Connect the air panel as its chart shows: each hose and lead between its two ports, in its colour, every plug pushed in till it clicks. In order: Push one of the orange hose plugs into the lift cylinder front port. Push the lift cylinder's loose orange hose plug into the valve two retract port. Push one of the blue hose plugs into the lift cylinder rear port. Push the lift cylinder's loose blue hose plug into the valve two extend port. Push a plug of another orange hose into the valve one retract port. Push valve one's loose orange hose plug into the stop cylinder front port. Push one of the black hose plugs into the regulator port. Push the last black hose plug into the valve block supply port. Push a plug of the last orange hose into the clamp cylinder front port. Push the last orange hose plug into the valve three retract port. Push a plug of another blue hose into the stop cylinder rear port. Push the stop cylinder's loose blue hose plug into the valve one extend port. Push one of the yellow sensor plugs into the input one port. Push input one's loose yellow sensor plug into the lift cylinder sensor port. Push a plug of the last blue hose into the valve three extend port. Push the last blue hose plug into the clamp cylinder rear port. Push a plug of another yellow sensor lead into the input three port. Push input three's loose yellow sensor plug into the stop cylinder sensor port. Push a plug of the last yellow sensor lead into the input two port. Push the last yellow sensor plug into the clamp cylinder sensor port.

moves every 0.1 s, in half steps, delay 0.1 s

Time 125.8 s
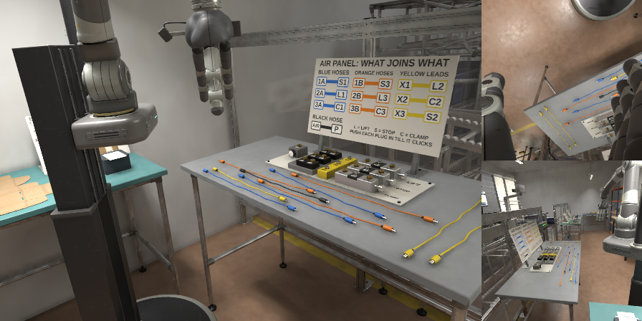C519 R483532439500600500493500600152t500408676i530590678m500590678r470590678e406430491

hold
Ri500503499r500503499
Ri500513494r500513494
Ri500520490r500520490
Ri500528482r500528482
Ri500522485r500522485
Ri500515489r500515489
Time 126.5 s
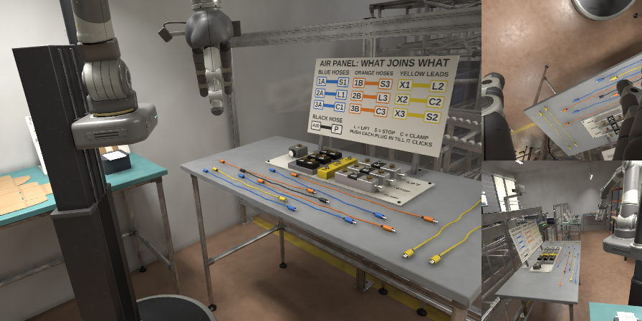C519 R483532439500600500493500600152t500407676i530614666m500590678r470614666e406430491

Ri500507494r500507494
hold
Rt500501500m500499500
R500498500t500509500m500491500
R500496500t500512500m500488500
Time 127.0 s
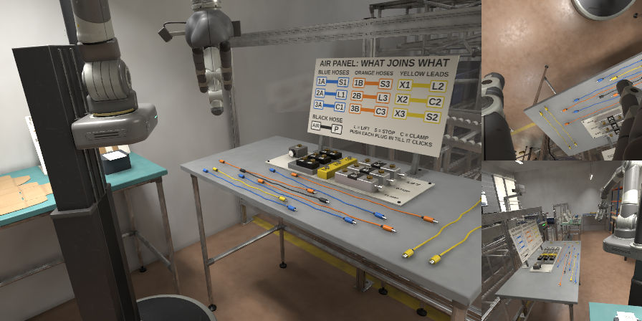C519 R483532439500600500493500600152t500408676i530621660m500589678r470621660e406430491

R500494500t500511500m500489500
Rt500509499m500490499
Rt500508499m500489499
Rt500507499m500489499
Rt500506500m500488500
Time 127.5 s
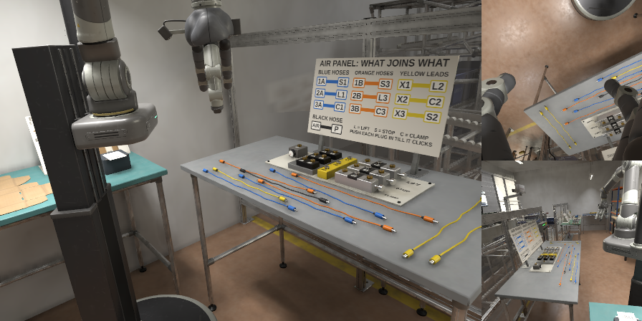C519 R483531439500600500493500600122t500424676i530621661m500570678r470621661e406430492

Rt500507500m500487500
Rt500508500m500487500
Rt500509500m500488500
Rt500509500m500495500 B500500499
Rt500509500m500496500 B500500492
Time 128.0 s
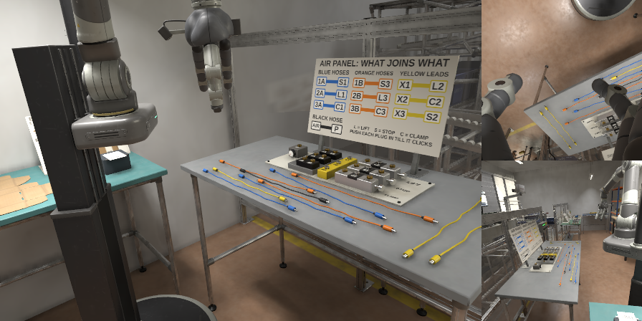C519 R483531439500600500493500600095t500434676i530621661m500552678r470621661e406430492

Rt500509500 B500500481
Rt500510500 B499500470
R499500498t500502500m500492500 B499500459
Rt500498500m500499500 B499500450
R499500498t500504500m500501500 B499500442
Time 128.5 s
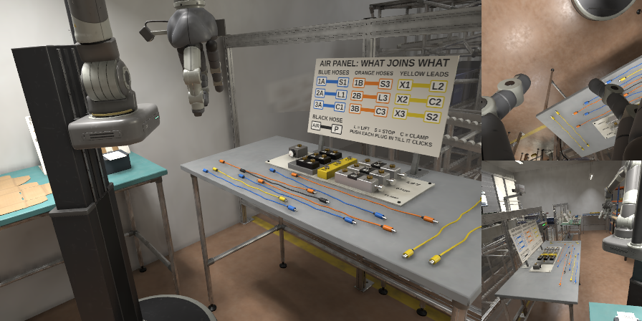C519 R473531428500600500504500600080t500444676i530621661m500547678r470621661e403430490

Rt500513499i500502498m500486498r500502498 B499500435
R497500500t500501500m500502500 B499500429
Rt500502500i500505496r500505496 B498500425
Ri500505496m500509501r500505496 B498500424
B499500424
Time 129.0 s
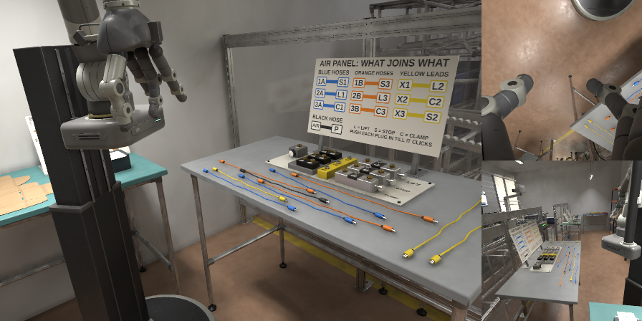C519 R446531407500600500530500595076t500448676i530621661m500547678r470621661e395430485

R500500500i500503497r500503497 B499500425
B499500429
B499500434
B499500441
B499500449
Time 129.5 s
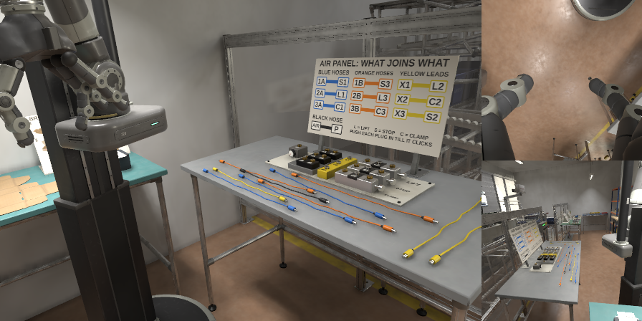C519 R413531394500600500555500584078t500448676i530624657m500549678r470624657e384430482

R503500500 B499500459
B499500469
B499500480
hold
R503500500 B505500499
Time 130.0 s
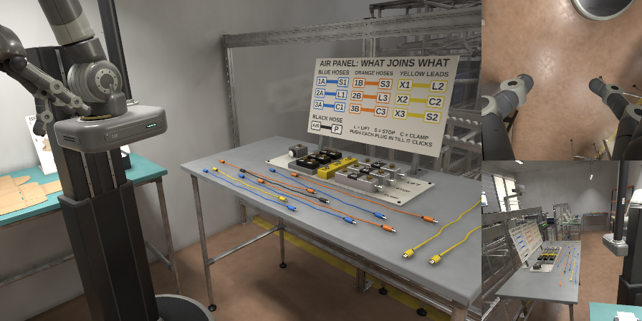C519 R397531391500600500565500576078t500448676i530625657m500549678r470625657e379430482

B515500501
B525500501
B535500501
B544500500
B552500500
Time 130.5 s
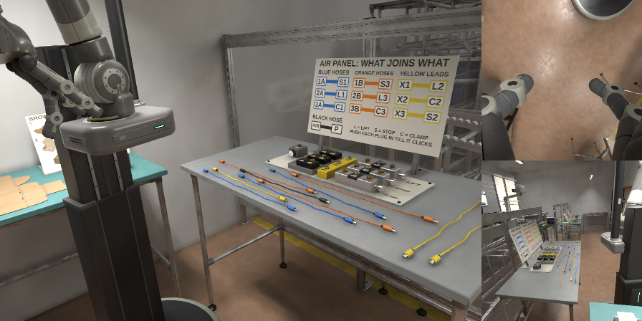C519 R407531383500600500564500576078t500448676i530625657m500549678r470625657e387430476

B559500500
B563500500
B565500500
B565500500
B564500500
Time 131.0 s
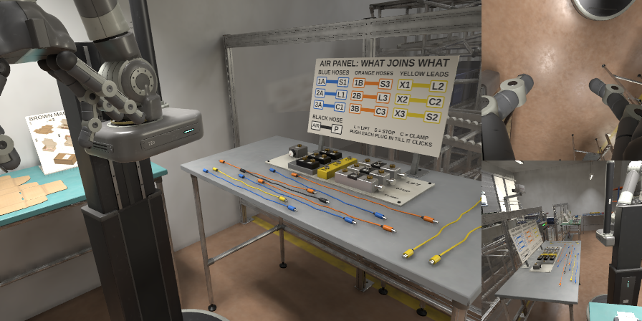C519 R433531361500600500565500576078t500448676i530625657m500549678r470625657e412430455

B561500500
B556500500
B549500500
B541500500
B531500500
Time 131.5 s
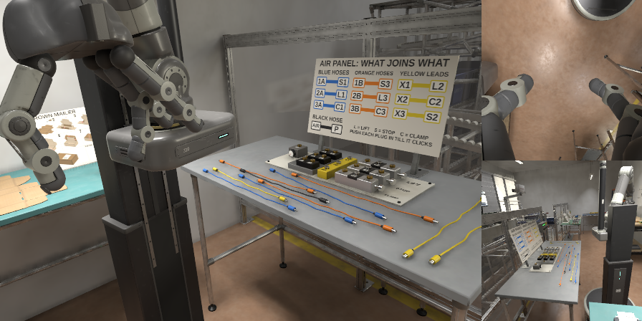C519 R457531341500600500565500576078t500448676i530625657m500549678r470625657e436430434

B521500500
B510500500
B502500502
B499500508
B499500516
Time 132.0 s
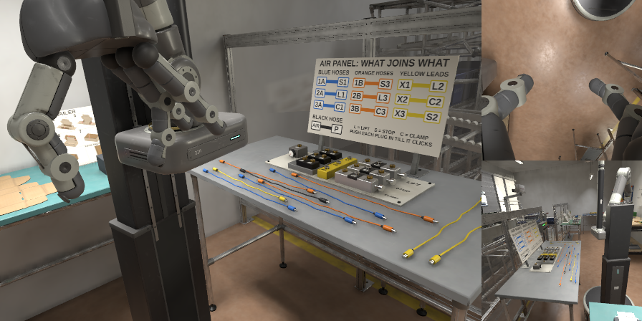C519 R463531336500600500564500577078t500448676i530625657m500549678r470625657e444430427

B500500523
R503500500 B500500530
B500500538
B500500544
R503500500 B500500550
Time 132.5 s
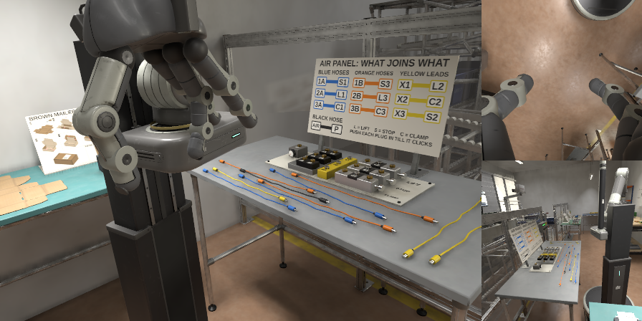C519 R477531339500600500555500583078t500448676i530625657m500549678r470625657e447430428

R503500500 B500500556
B500500562
B500500566
B500500570
B500500574
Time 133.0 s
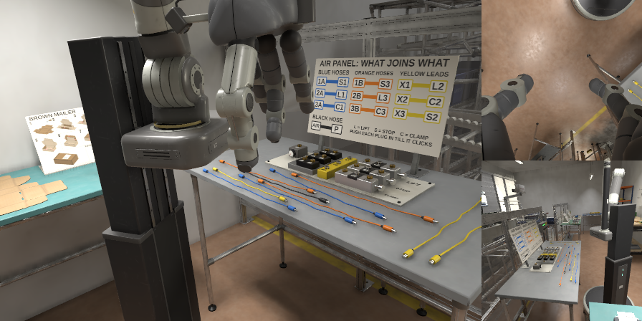C519 R505531350500600500534500594078t500448676i530625657m500549678r470625657e455430429

R501500502 B500500577
B500500579
B500500581
B500500582
B500500582
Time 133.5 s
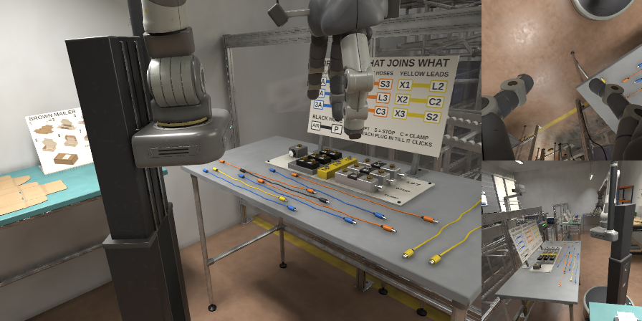C519 R536531374500600500505500600078t500448676i530625657m500549678r470625657e464430434

B500500582
B500500580
B500500579
B500500577
B500500574
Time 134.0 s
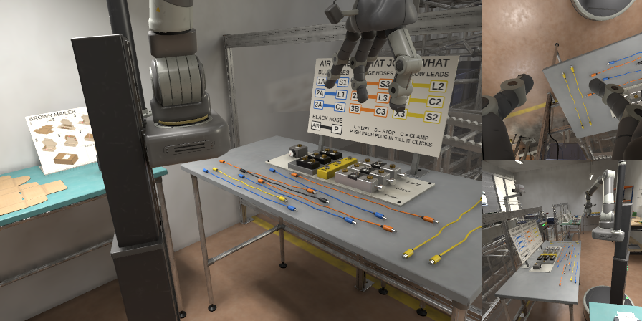C519 R559531407500600500474500597078t500448676i530625657m500549678r470625657e472430442

B500500570
B500500565
B500500560
B500500555
B500500549
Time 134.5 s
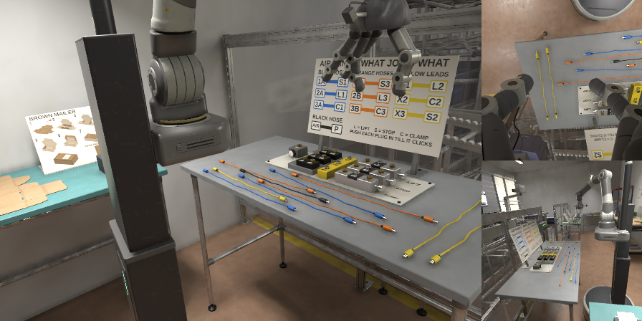C519 R570531438500600500450500587078t500448676i530625657m500549678r470625657e477430451

R500500497 B500500543
B500500536
B500500529
B500500522
B500500515
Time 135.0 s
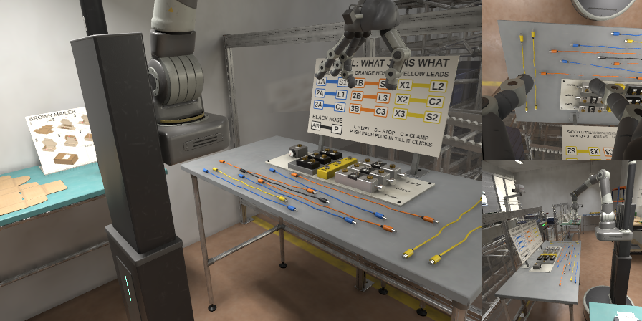C519 R572531456500600500438500579078t500448676i530625657m500549678r470625657e478430456

R499500498 B500500508
hold
hold
hold
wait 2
R500502497497500500500
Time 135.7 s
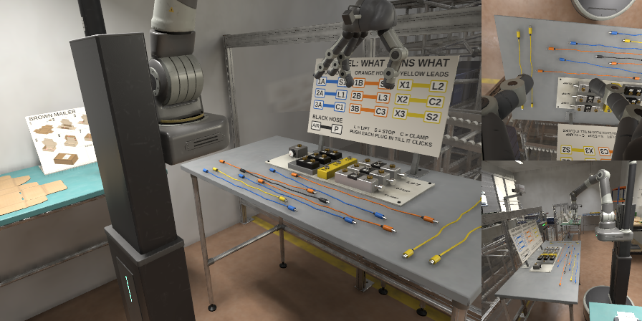C519 R572531459500600500437500577078t500448676i530625657m500549678r470625657e479430457

R502506496
R502508496496502498500
R502508496495502496500
R504508495493502498500
R504510492493502498500
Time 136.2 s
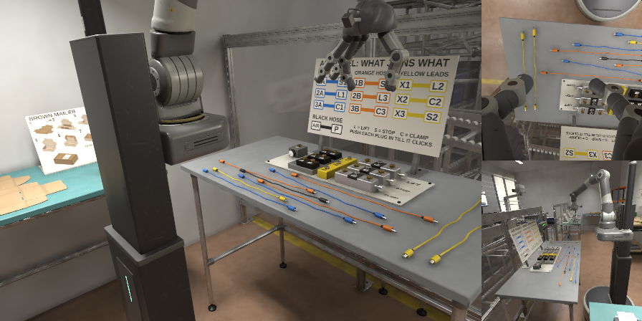C519 R572533457502600496438504578078t500448676i530625657m500549678r470625657e479430457

R504512492492502496500
R504512492492502496500e502498513
R504514492489502496500
R507514492488502494500
R510516490490502493500
